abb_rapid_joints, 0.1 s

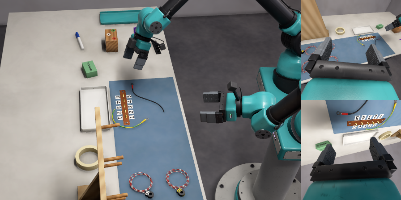R joints -10 43 91 -3 26 -14, 731 -125 939, 33 36 -87, -42 88 20, 94. L joints 20 10 145 148 53 -14, 483 255 1067, 96 -18 -21, -21 -97 -11, 94. Camera 724 1271 2131, -4 -70 -71, -100 1 4
T_ROB_R: MoveAbsJ [-10.4,43.4,91.2,-2.6,25.8,-13.8], vmax, fine, tool0;
T_ROB_R: g_MoveTo 94.0;
T_ROB_L: MoveAbsJ [20.4,9.8,145.4,147.8,53.2,-13.6], vmax, fine, tool0;
T_ROB_L: g_MoveTo 94.0;

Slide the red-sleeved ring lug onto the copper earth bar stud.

T_ROB_R: MoveAbsJ [-10.8,45.0,88.7,-3.9,30.9,-25.2], vmax, fine, tool0;
T_ROB_L: MoveAbsJ [20.4,9.9,145.3,147.7,53.2,-13.6], vmax, fine, tool0;
